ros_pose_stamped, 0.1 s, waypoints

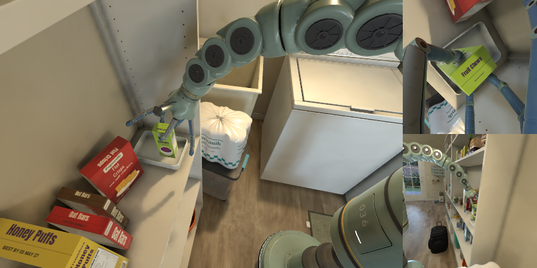R 739 -147 181, 49 1 -87, 3 -100 0, 38, tips 0 -27 191, 110 -36 186, 14 20 191, -14 20 191, -111 -36 186. Camera 517 240 676, 15 -62 -77, -97 -22 -1
pose: {position: {x: 0.7391, y: -0.1466, z: 0.1805}, orientation: {x: -0.967, y: -0.016, z: -0.254, w: 0.003}}
gripper: {position: 0.0380}
thumb: {thumb_x: 0.0000, thumb_y: -0.0265, thumb_z: 0.1911}
index: {index_x: 0.1100, index_y: -0.0357, index_z: 0.1862}
middle: {middle_x: 0.0144, middle_y: 0.0199, middle_z: 0.1909}
ring: {ring_x: -0.0144, ring_y: 0.0198, ring_z: 0.1909}
little: {little_x: -0.1105, little_y: -0.0359, little_z: 0.1863}

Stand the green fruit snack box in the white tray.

pose: {position: {x: 0.7480, y: -0.1857, z: 0.1805}, orientation: {x: -0.966, y: 0.006, z: -0.260, w: -0.002}}
gripper: {position: 0.0234}
thumb: {thumb_x: 0.0000, thumb_y: -0.0034, thumb_z: 0.1825}
index: {index_x: 0.1050, index_y: -0.0337, index_z: 0.1882}
middle: {middle_x: 0.0045, middle_y: 0.0039, middle_z: 0.1849}
ring: {ring_x: -0.0045, ring_y: 0.0039, ring_z: 0.1848}
little: {little_x: -0.1090, little_y: -0.0351, little_z: 0.1871}
